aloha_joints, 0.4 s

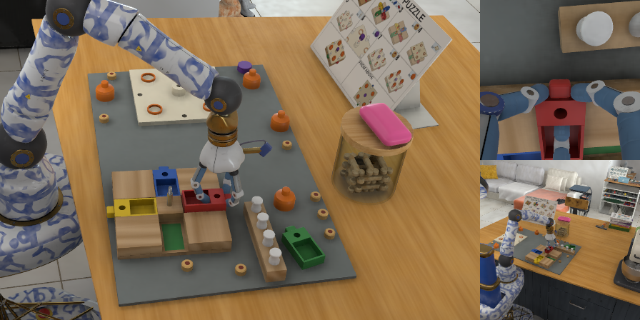R joints 1 16 -30 104 7 58 97, 450 -200 58, 4 -7 -100, -64 -77 2, 35, tips 0 -22 146, 20 10 145, -26 18 147. Torso joints 431. Base. Camera 17 -1304 1152, 30 71 -64, 94 -32 9
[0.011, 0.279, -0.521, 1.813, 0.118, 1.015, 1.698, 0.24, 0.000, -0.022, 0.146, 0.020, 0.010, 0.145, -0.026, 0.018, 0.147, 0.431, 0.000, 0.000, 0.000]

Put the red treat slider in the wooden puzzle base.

[0.049, 0.295, -0.511, 1.826, 0.176, 1.000, 1.640, 0.14, 0.000, -0.021, 0.145, 0.012, 0.012, 0.143, -0.012, 0.010, 0.142, 0.431, 0.000, 0.000, 0.000]
